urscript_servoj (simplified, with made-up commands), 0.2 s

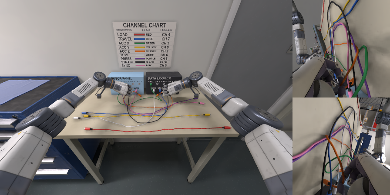R joints 83 29 -72 48 129 -68 -144, 753 -136 69, 71 47 -53, -61 78 -14, 0, tips 18 37 106, 19 52 108, 6 43 73, -10 40 65, -21 39 59. L joints 80 28 -66 50 122 -67 -140, 756 119 68, 72 -45 -53, 59 79 14, 0, tips 18 -38 106, 22 -51 108, 7 -43 72, -10 -41 64, -21 -39 58. Torso joints 551. Base. Head 0 34. Camera 139 0 432, 83 0 -56, 0 -100 0
right: servoj([1.4427, 0.5127, -1.2534, 0.8385, 2.2525, -1.1898, -2.5129])
right: rq_move(255)
right: set_thumb([0.018, 0.037, 0.106])
right: set_index([0.019, 0.052, 0.108])
right: set_middle([0.006, 0.043, 0.073])
right: set_ring([-0.010, 0.040, 0.065])
right: set_little([-0.021, 0.039, 0.059])
left: servoj([1.3997, 0.4841, -1.1575, 0.8694, 2.1378, -1.1638, -2.4436])
left: rq_move(255)
left: set_thumb([0.018, -0.038, 0.106])
left: set_index([0.022, -0.051, 0.108])
left: set_middle([0.007, -0.043, 0.072])
left: set_ring([-0.010, -0.041, 0.064])
left: set_little([-0.021, -0.039, 0.058])
set_torso([0.551])
set_base([0.000, 0.000, 0.0000])
set_head([0.0003, 0.5880])

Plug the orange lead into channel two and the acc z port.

right: servoj([1.4811, 0.5933, -1.2868, 0.9959, 2.2420, -1.1070, -2.3391])
right: set_thumb([0.018, 0.048, 0.101])
right: set_index([0.021, 0.041, 0.101])
right: set_middle([0.006, 0.043, 0.070])
right: set_ring([-0.010, 0.040, 0.063])
right: set_little([-0.020, 0.039, 0.056])
left: servoj([1.4370, 0.5349, -1.1640, 0.9679, 2.1353, -1.1638, -2.3080])
left: set_thumb([0.018, -0.047, 0.101])
left: set_index([0.021, -0.041, 0.102])
left: set_middle([0.007, -0.043, 0.069])
left: set_ring([-0.010, -0.041, 0.061])
left: set_little([-0.021, -0.039, 0.056])
set_base([0.000, 0.000, 0.0002])
set_head([0.0031, 0.5902])
